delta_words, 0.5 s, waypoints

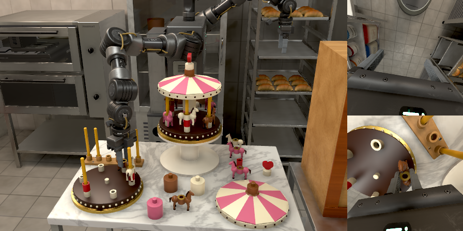R -202 679 1115, 0 100 0, 60 0 80, 25. L 544 392 1721, 0 100 0, 13 0 99, 110. Base. Camera 755, -1 40 92, 100 2 0

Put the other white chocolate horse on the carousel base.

R up 4 open 13 L right 0 B500500500
